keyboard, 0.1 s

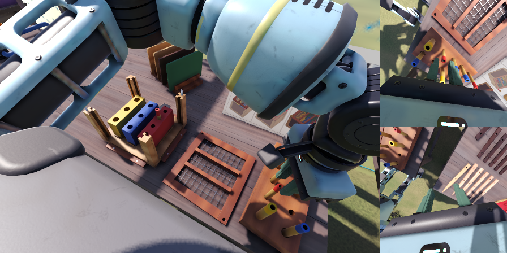R 475 177 26, 0 100 0, 96 0 27, 48. L 191 335 122, 0 100 0, 8 0 100, 23. Base. Head 29 52. Camera 479, 0 78 62, 100 0 0

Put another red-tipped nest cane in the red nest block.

L> f7
